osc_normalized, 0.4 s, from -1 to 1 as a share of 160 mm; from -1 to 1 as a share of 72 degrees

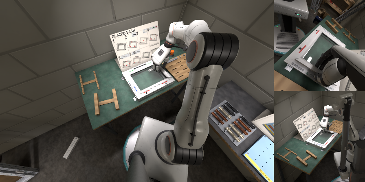R 604 164 65, 19 -20 -96, -72 64 -28, 17, tips 20 47 176, 33 86 178, 9 86 178, -15 61 79, -31 60 72. Base. Camera 4 178 698, 46 15 -87, 32 -95 0

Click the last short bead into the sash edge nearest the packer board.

[-0.025, 0.021, -0.045, 0.000, 0.000, 0.000, 0.96, 0.000, 0.000, 0.000, 0.000, 0.000, 0.000, 0.000, 0.000, 0.000, 0.000, 0.000, 0.000, 0.000, 0.000, 0.000, 0.000, 0.000, 0.000]
